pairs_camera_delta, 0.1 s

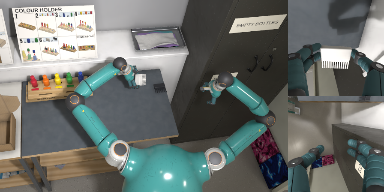R 339 -2 1621, -16 32 93, -16 -94 30, 53, tips 0 -36 145, 12 34 147, -12 34 147. L -44 -97 1775, 35 29 89, 5 -95 29, 65, tips 0 41 145, 12 -41 147, -12 -41 147. Base. Camera 1526, 11 -55 -83

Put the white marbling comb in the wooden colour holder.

R: position x=+0 y=+0 z=+0 grip=+1 thumb thumb_x=+0 thumb_y=+1 thumb_z=+0 index index_x=+0 index_y=+0 index_z=+0 middle middle_x=+0 middle_y=+0 middle_z=+0 | L: position x=-12 y=-3 z=-12 rotation rx=+5.4 ry=+5.2 rz=+3.6 grip=-15 thumb thumb_x=+0 thumb_y=-15 thumb_z=-2 index index_x=+0 index_y=+11 index_z=-1 middle middle_x=+0 middle_y=+12 middle_z=-1 | base forward=+0 left=+0 turn_left=+0.0
